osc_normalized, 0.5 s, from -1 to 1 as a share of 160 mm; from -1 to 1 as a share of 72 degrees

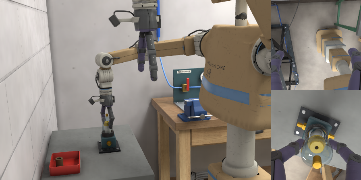R 442 -460 977, 0 0 -100, 32 -95 0, 46, tips 0 -30 145, 0 32 147. L 393 246 1334, 0 0 -100, 0 -100 0, 126, tips 0 75 146, 0 -74 147. Base. Camera 560 1031 1457, -17 -96 -21, -98 18 -4

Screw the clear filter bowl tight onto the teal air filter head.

[0.000, 0.000, 0.199, 0.000, 0.001, 0.140, -0.45, 0.000, -0.147, 0.004, 0.000, 0.138, 0.000, 0.000, 0.000, 0.000, 0.000, 0.000, 0.000, -1.00, 0.000, 0.000, 0.000, 0.000, 0.000, 0.000, 0.000, 0.000, 0.000]
